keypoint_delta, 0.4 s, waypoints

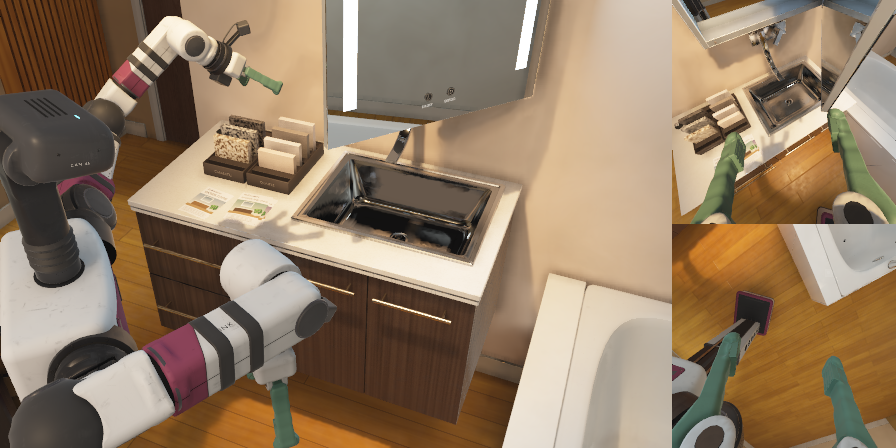R -83 687 538, 0 100 0, 37 0 -93, 100. L -173 660 1398, 60 65 46, 70 -15 -70, 100. Camera 2034, 0 60 80, 100 0 0

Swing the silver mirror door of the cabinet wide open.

R500500499500500501500500501 L534525530513464525508477516
